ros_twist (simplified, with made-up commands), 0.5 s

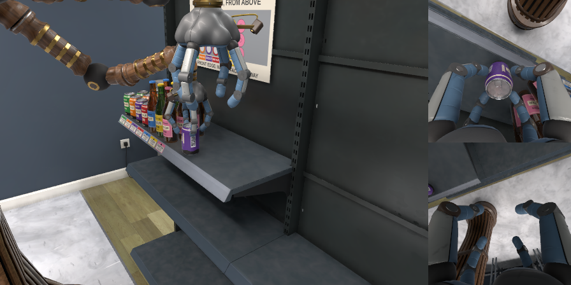R 442 -526 331, 0 0 -100, -89 -45 0, 100, tips 0 -60 179, 59 0 179, 0 60 179, -60 0 179. L 624 -132 102, 0 0 -100, -95 32 0, 73, tips 0 46 179, 47 0 179, 0 -46 179, -46 0 178. Base. Camera 62 -1096 502, 53 76 -38, 82 -57 1

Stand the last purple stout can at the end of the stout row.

right_twist: {linear: {x: 0.000, y: 0.000, z: 0.000}, angular: {x: 0.00, y: 0.00, z: 0.00}}
right_gripper: {position: 0.100}
right_thumb: {thumb_x: 0.000, thumb_y: 0.000, thumb_z: 0.000}
right_index: {index_x: 0.000, index_y: 0.000, index_z: 0.000}
right_middle: {middle_x: 0.000, middle_y: 0.000, middle_z: 0.000}
right_ring: {ring_x: 0.000, ring_y: 0.000, ring_z: 0.000}
left_twist: {linear: {x: 0.004, y: 0.000, z: -0.001}, angular: {x: 0.00, y: 0.00, z: 0.00}}
left_gripper: {position: 0.059}
left_thumb: {thumb_x: 0.000, thumb_y: -0.004, thumb_z: 0.003}
left_index: {index_x: 0.000, index_y: 0.000, index_z: 0.003}
left_middle: {middle_x: 0.000, middle_y: 0.007, middle_z: 0.002}
left_ring: {ring_x: 0.009, ring_y: 0.000, ring_z: 0.003}
cmd_vel: {linear: {x: 0.000, y: 0.000}, angular: {z: 0.000}}
